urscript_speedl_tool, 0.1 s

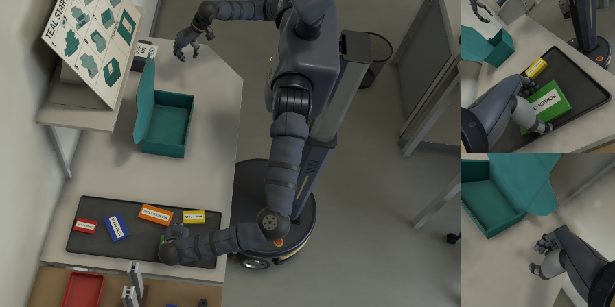R -29 1369 1340, 17 99 4, -95 17 -24, 30, tips 15 24 124, 21 69 125, 4 69 125, -13 70 122, -27 71 109. L -15 1508 602, 0 100 -2, -11 -2 -99, 83, tips 16 4 124, 21 -94 125, 4 -94 125, -12 -95 121, -28 -97 106. Base. Camera 1531, 8 83 55, 99 -10 0

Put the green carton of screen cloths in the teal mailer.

speedl(in_tool([0.000, 0.000, 0.000, 0.00, 0.00, 0.00]), a=5) # right
rq_move(176) # right
set_thumb([0.000, 0.000, 0.000]) # right
set_index([0.000, 0.000, 0.000]) # right
set_middle([0.000, 0.000, 0.000]) # right
set_ring([0.000, 0.000, 0.000]) # right
set_little([0.000, 0.000, 0.000]) # right
speedl(in_tool([0.000, 0.000, 0.000, 0.00, 0.00, 0.00]), a=5) # left
rq_move(83) # left
set_thumb([0.000, 0.000, 0.000]) # left
set_index([0.000, 0.017, 0.000]) # left
set_middle([0.000, 0.024, 0.000]) # left
set_ring([0.000, 0.016, 0.000]) # left
set_little([0.001, 0.022, 0.008]) # left
set_base([0.000, 0.000, 0.00])
